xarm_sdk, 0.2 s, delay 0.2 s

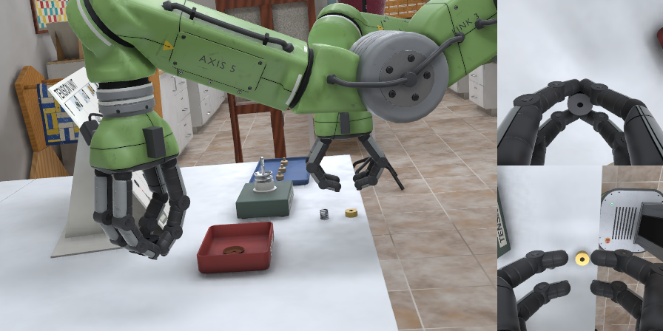R 356 -59 955, 0 0 -100, -100 -5 0, 21, tips 19 -19 131, 18 18 131, -18 18 130, -18 -19 131. L 583 318 1017, 0 0 -100, -61 -79 0, 0, tips 19 6 146, 18 -7 146, -18 -6 146, -18 6 146. Base. Camera 356 984 1262, 15 -96 -24, -99 -13 -10
right.set_servo_cartesian([356.5, -59.1, 955.4, -180.0, -0.3, -87.2])
right.set_gripper_position(144)
right.move_thumb(18.9, -18.9, 130.9)
right.move_index(18.4, 18.5, 130.8)
right.move_middle(-18.4, 18.3, 130.5)
right.move_ring(-18.4, -18.7, 130.7)
left.set_servo_cartesian([582.7, 317.6, 1017.0, 179.9, 0.1, -37.7])
left.set_gripper_position(0)
left.move_thumb(19.2, 5.5, 146.0)
left.move_index(18.4, -6.6, 146.0)
left.move_middle(-18.4, -6.5, 145.8)
left.move_ring(-18.4, 6.2, 145.7)
base.move(0.0, 0.0, 0.0)

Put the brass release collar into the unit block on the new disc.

right.set_servo_cartesian([348.4, -50.7, 955.1, -179.9, 0.1, -70.1])
right.set_gripper_position(143)
right.move_thumb(18.9, -18.3, 130.9)
right.move_index(18.4, 18.2, 130.8)
right.move_ring(-18.4, -18.7, 131.0)
left.set_servo_cartesian([582.5, 317.5, 1016.9, 179.9, 0.0, -37.6])
left.set_gripper_position(2)
left.move_thumb(18.9, -2.2, 142.2)
left.move_index(18.4, 5.5, 140.7)
left.move_middle(-18.4, 5.5, 140.8)
left.move_ring(-18.4, -5.6, 139.9)
base.move(-0.2, -0.2, 0.0)
